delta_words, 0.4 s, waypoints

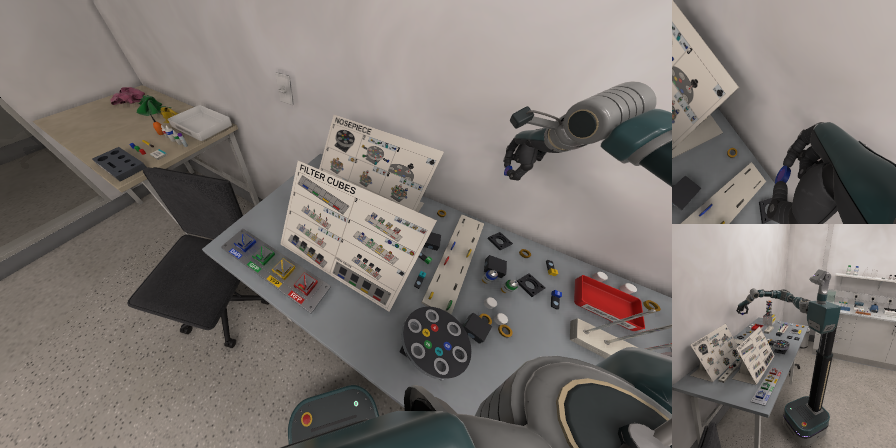R 427 367 462, 0 100 0, 24 0 97, 11, tips 18 29 107, 18 64 109, 6 45 63, -10 42 56, -22 42 51. Base. Head -14 51. Camera 678, 0 78 63, 100 0 0

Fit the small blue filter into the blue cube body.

R left 152 up 19 near 5 ccw 11 close 11t500506497i501493496m500499500r500500500l501500500 B500500500
